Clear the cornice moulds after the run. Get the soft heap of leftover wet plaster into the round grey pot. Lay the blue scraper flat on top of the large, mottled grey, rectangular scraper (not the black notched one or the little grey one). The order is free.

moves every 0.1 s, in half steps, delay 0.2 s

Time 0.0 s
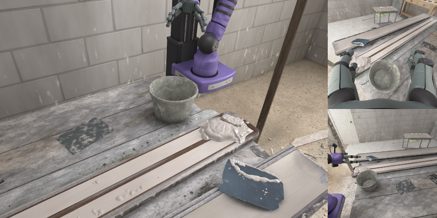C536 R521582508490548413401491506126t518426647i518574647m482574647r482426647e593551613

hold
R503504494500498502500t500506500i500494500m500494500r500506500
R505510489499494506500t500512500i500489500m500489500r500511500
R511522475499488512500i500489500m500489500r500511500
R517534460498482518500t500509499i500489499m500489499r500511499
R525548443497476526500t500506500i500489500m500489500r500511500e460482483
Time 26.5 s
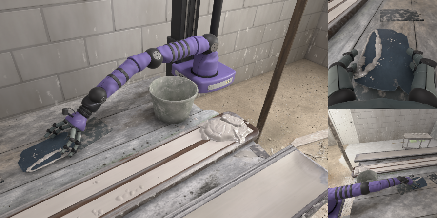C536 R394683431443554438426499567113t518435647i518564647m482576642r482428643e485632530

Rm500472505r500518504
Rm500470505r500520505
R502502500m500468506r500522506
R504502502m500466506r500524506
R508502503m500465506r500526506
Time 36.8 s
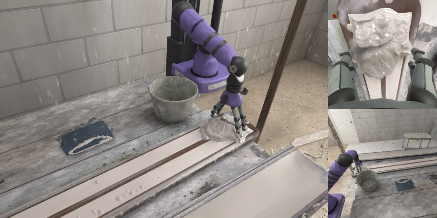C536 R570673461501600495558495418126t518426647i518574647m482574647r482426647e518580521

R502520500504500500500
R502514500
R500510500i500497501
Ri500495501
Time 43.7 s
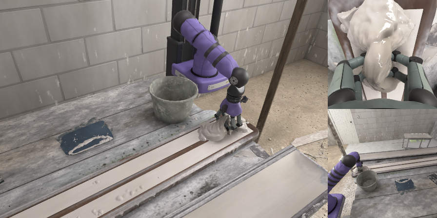C536 R570679460500600500557501418000t518487632i518502619m482500613r482485639e519584517

Rt500522488i500482501m500480503r500529466
Rt500523490m500481502
Ri500483500m500484503r500528472
Rt499523483i500483495m500488505r500527474
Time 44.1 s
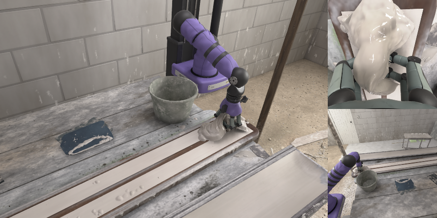C536 R570679460500600500557500418000t519488631i518498618m482490612r482486633e519583518

Rt499524481i500482493
Rt499524480i500482492r500528474
Rm500492507
hold
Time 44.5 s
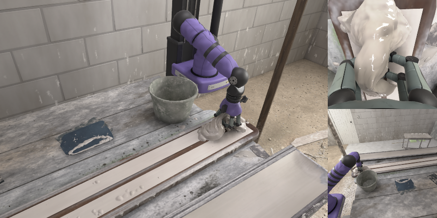C536 R570679460500600500558500418000t518489633i518497620m482486610r482486633e519584518

hold
hold
Ri500483493
Re478524495
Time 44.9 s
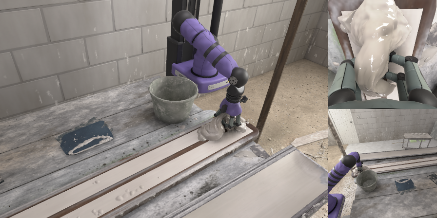C536 R570679460500600500558500418000t517489633i518496619m482485610r482487633e519584518

Rm500494509e463548492
R498498500500500500500e463556490
R500496502e467556490
R500494504i500484494e469560490
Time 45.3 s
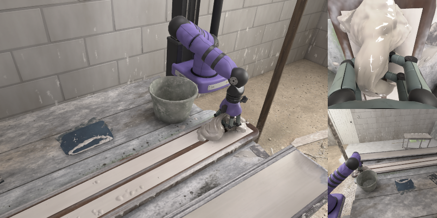C536 R570679460500600500558500418000t517489633i518495619m482484609r482487632e513592516

R500496502e473564489
R498496500e477564489
R498492500e487546492
R500488500e494522497
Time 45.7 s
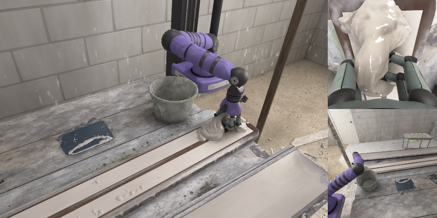C536 R570679461500600500558500418000t517490633i518494618m482484609r482487632e507606514

R500478500t501523480e500500500
R500464500498500500500i500485495e499484506
R500448502496500500500e499474510
R500428504494500501500t502523480e498466514
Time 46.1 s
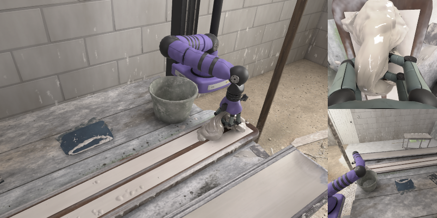C536 R570675460501600499557499418000t517490633i518494618m482484609r482487632e505608514

R497412506488502501500e495454524
R495402507484504498500
R491396511480508498500i500486496
R484394514474512499500i500486497m500496511
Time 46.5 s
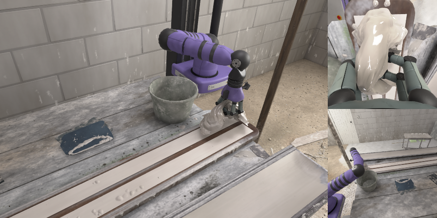C536 R569658461501600491556491418000t519491633i518493617m482483608r482487632e504599519

R478394518472516497500
R471396521470518495500e470456569
R461408526470520495500e461468576
R448424532473524493500e461464590
